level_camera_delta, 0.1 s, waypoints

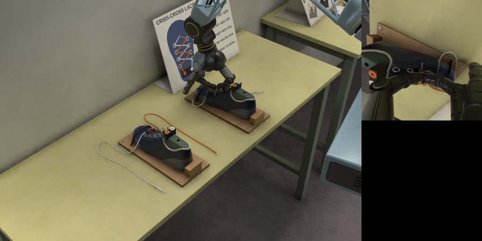R 116 1008 1412, 24 97 1, -90 21 39, 2, tips 0 -14 157, 30 115 165, 0 12 159, -30 114 165. Base. Camera 1087, -1 63 77, 100 2 0

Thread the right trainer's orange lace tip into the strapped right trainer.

R501501499500500500514t500491501i500510492m500506501r500510491 B500500500
